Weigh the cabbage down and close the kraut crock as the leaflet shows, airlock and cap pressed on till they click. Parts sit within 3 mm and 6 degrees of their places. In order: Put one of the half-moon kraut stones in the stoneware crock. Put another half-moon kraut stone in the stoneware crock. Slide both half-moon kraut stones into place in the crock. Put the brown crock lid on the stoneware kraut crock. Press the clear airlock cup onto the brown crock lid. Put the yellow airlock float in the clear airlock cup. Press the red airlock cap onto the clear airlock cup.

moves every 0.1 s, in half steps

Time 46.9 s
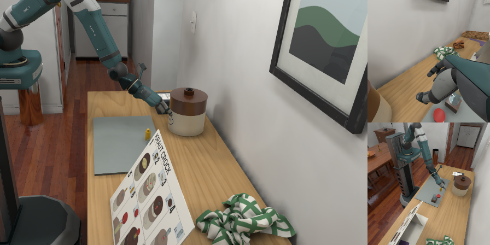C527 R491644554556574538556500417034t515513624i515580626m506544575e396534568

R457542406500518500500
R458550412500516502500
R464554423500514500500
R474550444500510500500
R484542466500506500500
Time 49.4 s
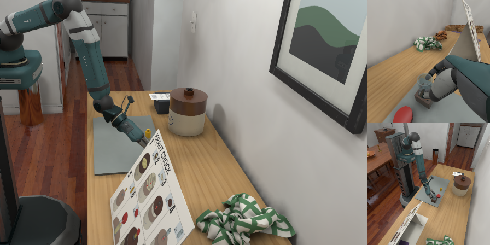C527 R480670531560574529543500410018t515522624i517567625m506544572e404551554

R500500500t504535487i504468486m500500497
Rm500500497
Rm500500497
hold
Rm500500497
R500488500
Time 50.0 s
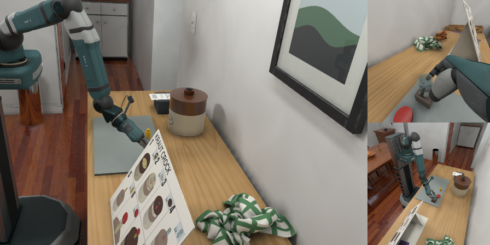C527 R480670531560574529543500410018t515523624i515568625m506544567e404551554

R500468500t503534488m500500497
R500448502
R503438504
R509430517500496500500m500501498
R519420537500492500500
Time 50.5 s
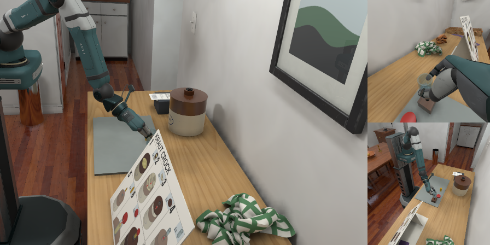C527 R481657533560574529544500410018t515523624i515568625m506544564e398541557

R526418558500488500500
R533422571500486500500
R538430579500484500500
R541436584500482500500
R542442590500482500500
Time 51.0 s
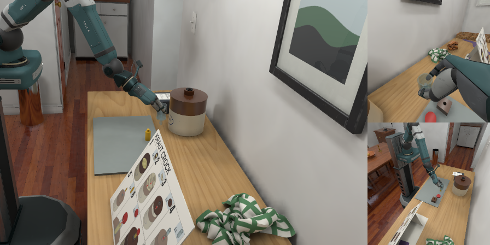C527 R490637551556574536555500416018t515523624i515568625m506545562e392530568

R544444592500482500500
R544448592500482500500
R545452594502484500500
R543456596502484500500
R545458598500482500500
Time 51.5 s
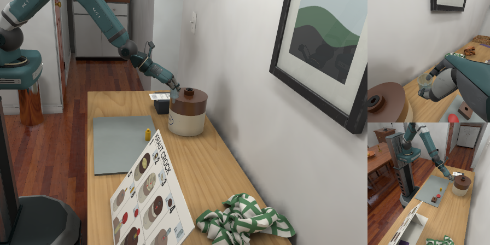C527 R501624575550574545567500426018t515523624i515568625m506545562e390526578

R545462598500482500500
R546468600500484500500
R546476600500484500500
R545486598500484500500
R537500583500488500500
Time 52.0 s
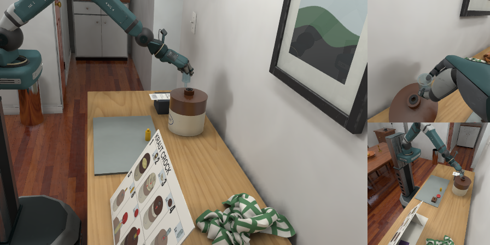C527 R513617601542575552578500437018t515523624i515568625m506545562e394530587

R524518557502492498500
R513522530502496498500
R504512511
hold
hold
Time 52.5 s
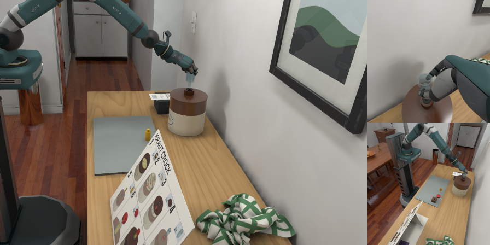C527 R517620609540574554580500440018t515523624i515568625m506545562e398534590

R500500500
R502506500
R502514498
R502518498
R502520500
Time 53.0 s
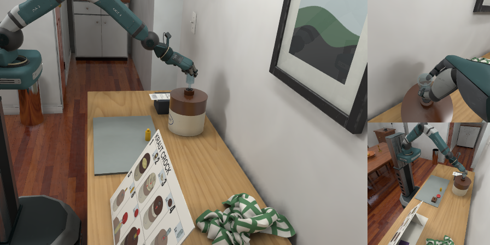C527 R517622609540574554580500440018t515523624i515568625m506545562e399535590

R500518500
R500518500
R500518500
R500518500
R500516498
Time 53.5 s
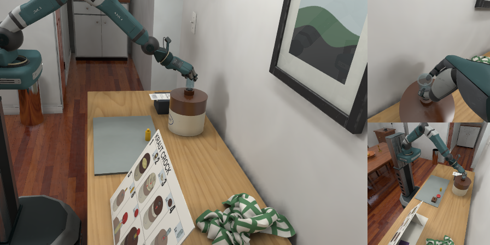C527 R517627609540574554580500440018t515523624i515568625m506545562e401538590

R500514498t502534487i506468487
R500514500
R500514502
R501516504
R503522506
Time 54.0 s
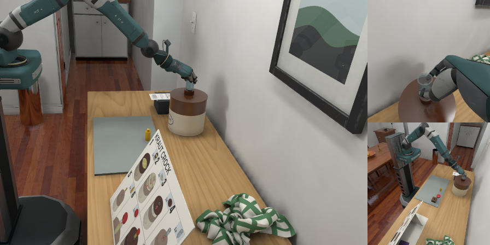C527 R517630609541574554580500440018t515523624i515568625m506545562e402539590

R503522504
R503522504
hold
Rt503534488i506467486
hold
R502516502
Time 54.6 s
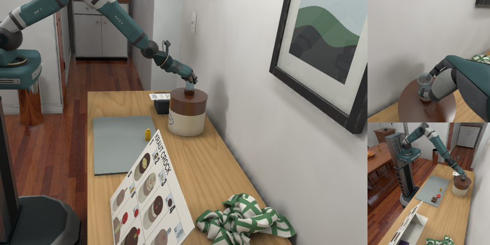C527 R517630609541574554580499440018t517523624i516567625m506545562e402540590

R502508502
R500500500
R500494498
R500490498
hold
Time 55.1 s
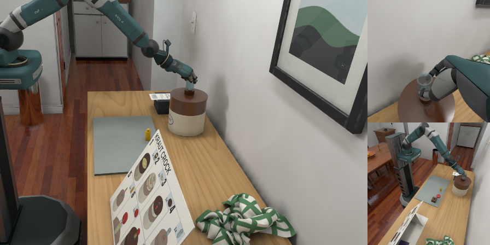C527 R517630609540574554580500440018t516523624i516567625m506545562e402539590

hold
hold
R498496502
R498500500t503526492i504475491
Rt501509498i501491498
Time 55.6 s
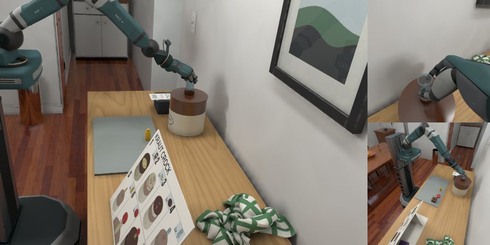C527 R517630609540574554580500440019t515523624i516568625m506545562e402539590

R498498498t500499500i500501500
Rt499497500i499503500
Rt500495500i500504500
Rt500490500i500511500m500499505
R500498500t500492500m500498507
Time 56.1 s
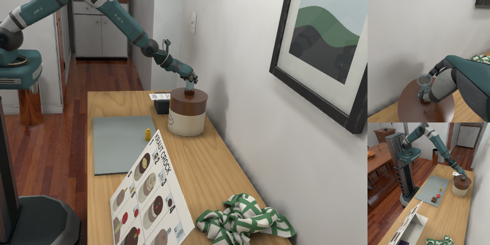C527 R517629609540574554580500440028t515516624i515574625m506545563e402539590

R500482502t500496500i500506500m500499508
R500464500t500509500i499493500m500500508
R495454497t500515500i499488500
R490458492i500488500
R469480473498502500500t501504499i501496499
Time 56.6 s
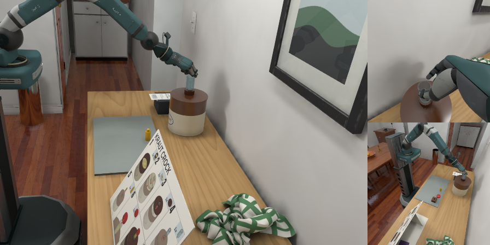C527 R516621608540574553580500440017t515524624i515570626m507543574e398534589

R447508454498506500500t501513497i502485496m500500498
R433528443498508502500t500501500i500496500m499500500
R431540441497508505500t501512497i502487497m500500498
R433550441495506505500t499497502i499505502m500500501
R435554442494506503500t500506499i500494499m500500499
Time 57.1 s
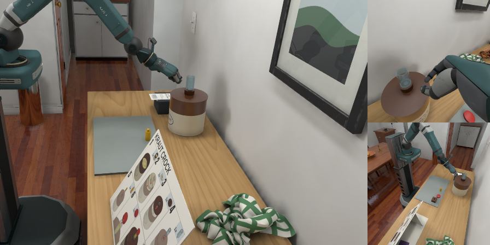C527 R500628594542576549576500435002t516534622i517558623m506543573e392528584

R435558442497508505500t499494502i498508502m500500501
R435560444497508505500m500500501
R440564448495506505500
R442568449495506505500
R447574452497506505500i500501500
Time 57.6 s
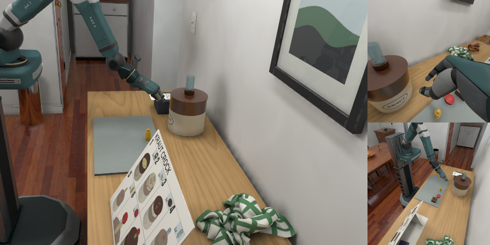C527 R483644580542580543572500431011t515528624i515565625m506544574e393529579

R452578456497506505500
R459584463496506503500
R469582471498504502500
R480568481498502502500
R492550489
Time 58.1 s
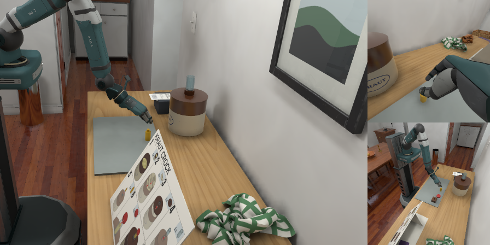C527 R474665571542582540569500428011t515528624i515566625m506544574e402540573

R497528494
hold
hold
hold
hold
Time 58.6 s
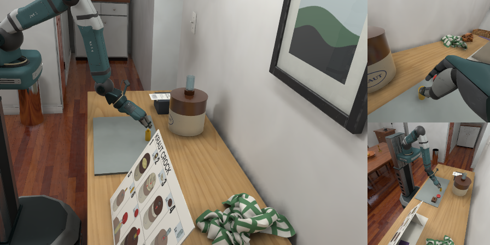C527 R473669571542582539569500428011t515528624i515566625m506544574e404543573

R505510505
R510518510500498500500
R510522508
R503522504t500506500i500495500
R500518500500500500500
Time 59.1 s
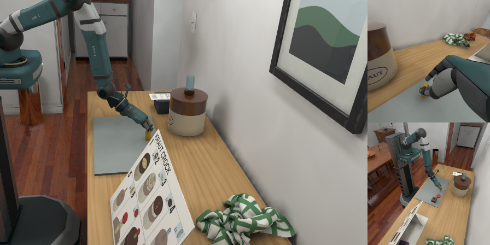C527 R475673572541582540570500428008t515531625i515563625m506544574e407547573

R500516500i500495500
R500510500t500505500i500495500
Rt500505500i500495500
Rt500505500i501495500
Rt501503499i501496499m500500499
Rm500500497
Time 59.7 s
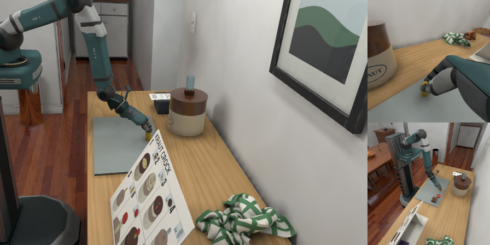C527 R475675572541582540570500428001t515535625i516559626m506543574e408549573

Rt500503498
Rm500500497
hold
R500496500
R500480500
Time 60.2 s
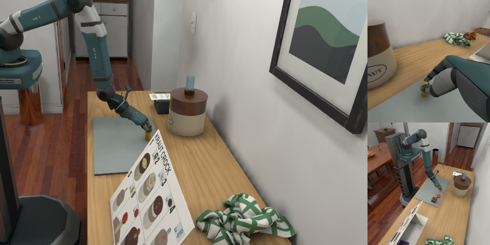C527 R475675572541582540570500428001t515535624i516558626m506544570e408549573

R500458500
R502436502
R507420507500498500500
R515408514
R522402521500496500500
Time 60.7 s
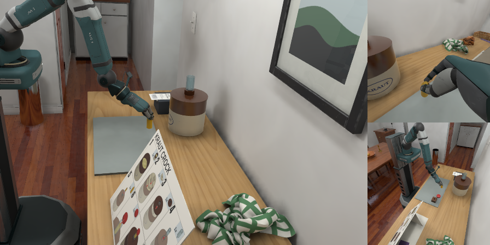C527 R476657573541582540570500429001t515535624i516558626m506544570e398535575

R529404527500494500500
R536408532500492500500
R543412537500492502500
R548414542500492500500
R553420546500490500500
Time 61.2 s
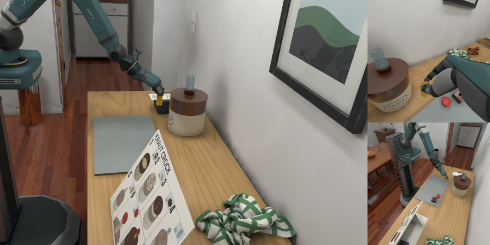C527 R486633582538582543575500434001t515535624i516558626m506544570e387524580

R555424549500490500500
R560428552500490500500
R560434554500490500500
R565440558500490500500
R567444559502490500500t501503500m500500499
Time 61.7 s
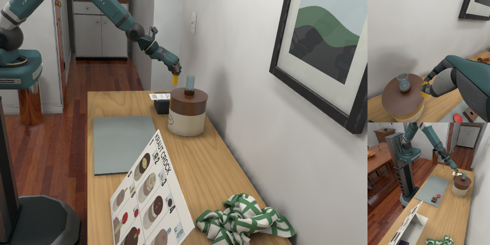C527 R502615596533582546581500441001t515535624i516558626m506544570e387523585

R567454559502490498500
R565466558500490498500
R551486546
R534504531502496500500
R517508515
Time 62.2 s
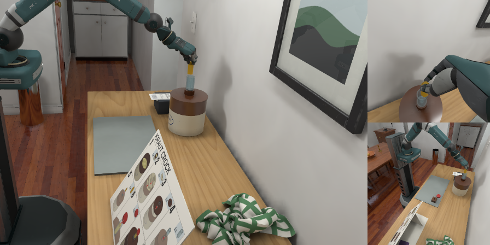C527 R516608608530582548584500446001t515535625i516558626m506544570e394530589

hold
hold
hold
R500510500
R500520500500500502500
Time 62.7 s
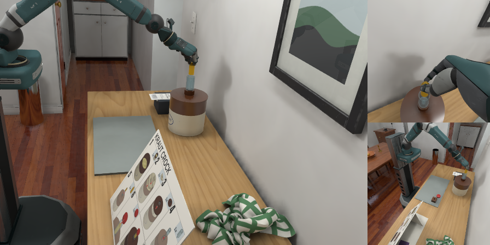C527 R517609609530582549584500446001t515535625i516558626m506544570e395531590

R500528500
R500528500
R500528500
R500528500
R500528500
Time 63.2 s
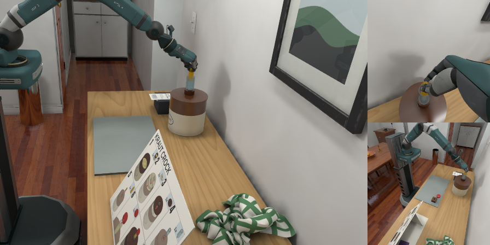C527 R517617609530582549584501446001t515535625i516558626m506544570e398534590

R500526498
R500522498
R500518500
R500510500
hold
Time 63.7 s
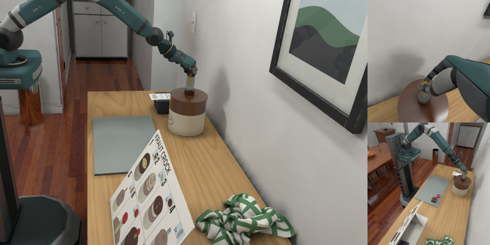C527 R517622609530582549584501446001t515535625i516558626m506544570e400536590

hold
Rt500502499i500499499
Rt499500500i500499500
R500498500t500498500i500502500
Rt500495500i500504500
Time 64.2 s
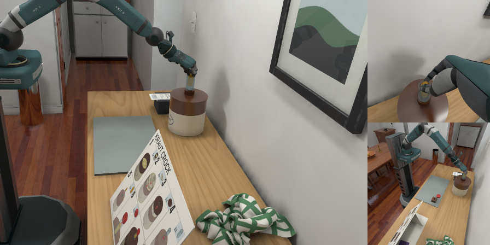C527 R517622609530582549584501446002t515535625i516559626m506544569e400536590

Rt500493500i499506500m500500501
Rt500493500i499505500m500500502
Rm500499503
Rt499494500i499504500m500500502
Rt499493501i499505500m500500502
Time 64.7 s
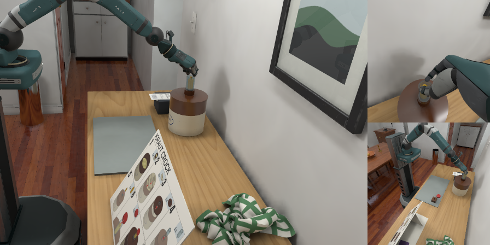C527 R517622609530582549584501446009t516529624i516563625m507543572e399536590

Rt499498500m500500502
R502490498t500502500
R502472498i499504501
R492468487496498501500t500489500i499515500
R476482466490496500500t500481500i500519500
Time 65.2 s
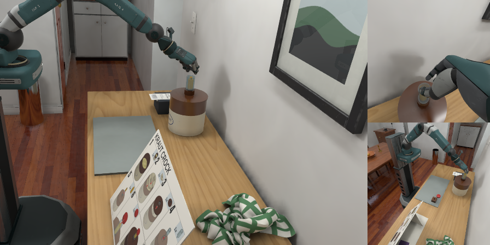C527 R516618608529583548585501447015t515526624i515570626m507543574e398534589

R464504443482492499500i500515500
R459524428476488500500t500491500
R457536428472484501500i500501500
R460540434470482501500
R463542441470482503500
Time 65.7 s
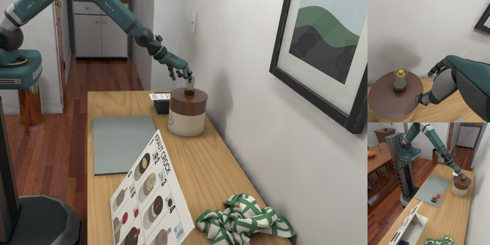C527 R506624591525592531590490458039t515509624i515584625m507543574e393529584

R468540445470480503500
R471540448470480503500
R471540452470480503500
R472542454470480503500
R472542456470480505500
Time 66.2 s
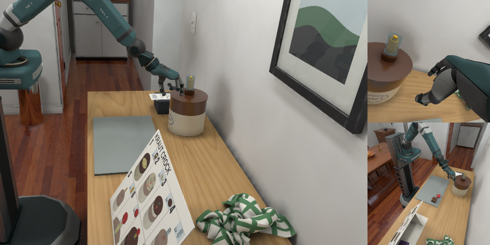C527 R498635577519598509596483479039t515509625i515584625m507543574e394530580

R472544458470480505500
R474544458472480505500
R475546460472478505500
R475548460470478505500
R475554460472478505500
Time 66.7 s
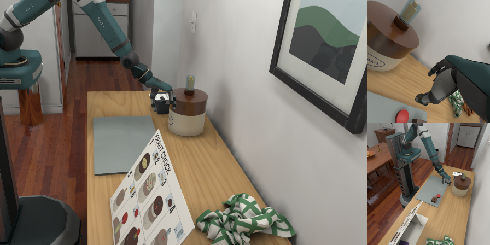C527 R490647566515598486599485503039t515509625i515584625m507543574e397533576

R475558462472478505500
R475562462472478505500
R475568462473478507500
R478576467475478506500
R483584473477480506500
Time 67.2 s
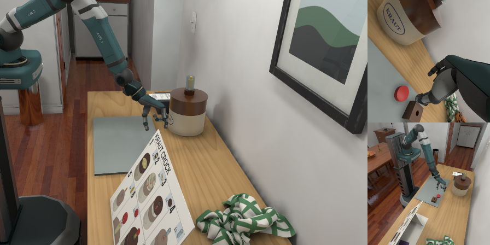C527 R484665555515592465597494525039t515509625i515584625m507543574e403542572

R486578478480482503500
R492562487486486502500
R495538497492492501500
R498516500
hold
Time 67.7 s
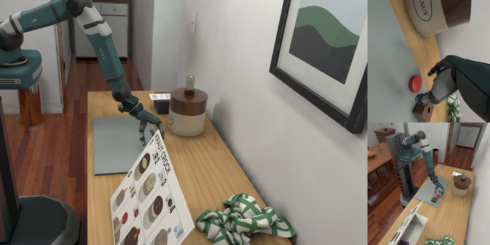C527 R482678552517588456594500535039t515509625i515584625m507543574e408551569

R500500500500500500500
hold
R500508500
R500518500
R500524500
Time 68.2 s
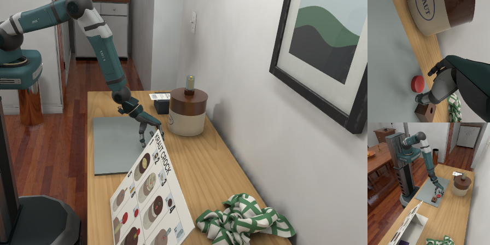C527 R482681552517588456594500535039t515509625i515584625m507543574e409553569

R500522500
R500520500t500505500i500495500
R500516500
R500512500t500505500i500495500
R500506500t500504500i500495500
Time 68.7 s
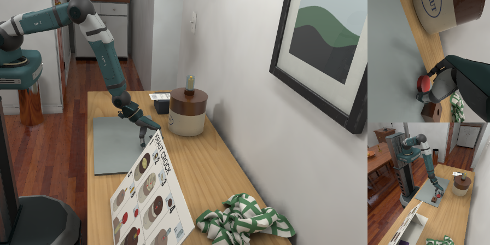C527 R482685552517588456594500535032t515514625i515579625m507543574e411557569

Rt500503500i500495500
Rt500503500i500495500
Rt500504500i500494500
Rt501500500i500499500
Rt501510498i501490498m500500499
R500490500t502521496i503480495m500500497
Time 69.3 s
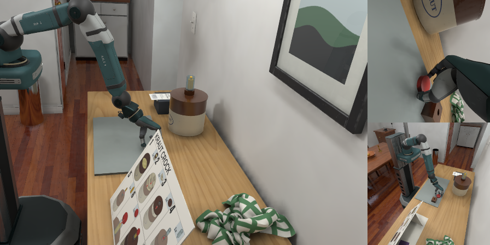C527 R482685552517588456594500535027t515517624i515573625m507543574e411557569

R500470500t502530492i504472491
R500444502t502528493m500500497
R501426506t502529492i504472491m500500497
R506412511500498500500m500500497
R512404520500496500500m500500497
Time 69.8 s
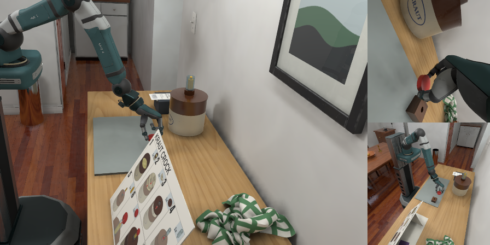C527 R483670553517588456593500536024t515519624i516572625m507543569e405545571

R517400527500494500500
R520402535500492502500m500500497
R528406544500490502500
R531412551500490500500t503528493m500500497
R535418559500490500500
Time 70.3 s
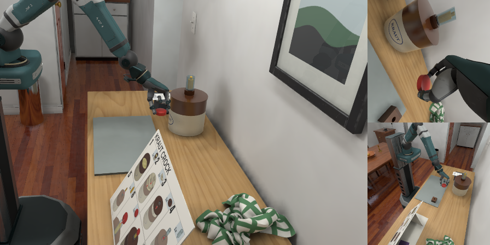C527 R489644563520588457590500543024t515519624i516572625m507543565e395531577

R538422564500488500500
R541428570500488500500t504529492m500501499
R541432572500488500500
R544438576500488500500
R547444581500486500500
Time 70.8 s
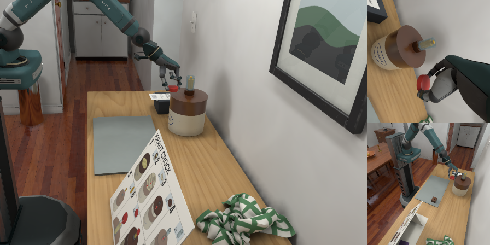C527 R500625581525588460585500553024t515519624i516572625m507544563e391527584

R547452585500486500500
R550458587500486500500
R550468587500488500500
R550480587500488500500
R541500574500490498500
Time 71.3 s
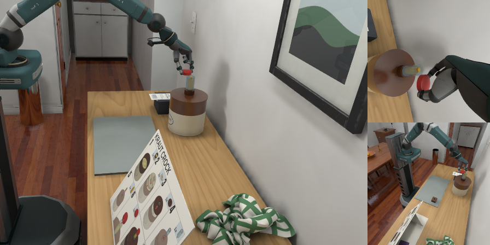C527 R513616603529588463578501563024t516519624i516572625m507544563e397533592

R527520552500492498500
R513524526
R504512511
hold
hold
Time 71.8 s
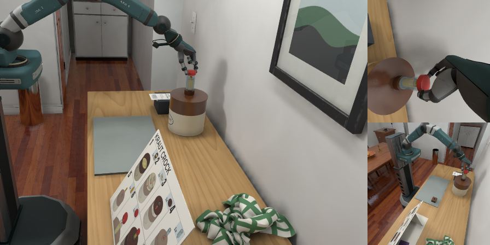C527 R517619610531588464575500566024t516519624i516572625m507544563e400538595

hold
R502506498
R501512496498498500500
R502514498
R502514500
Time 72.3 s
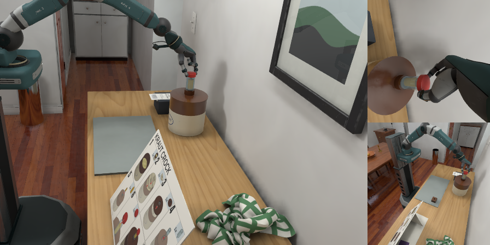C527 R517621610531588464575501566024t516519624i516572625m507544563e401539595

R500514500
R500514500
R500512498
R500512498
R502512498
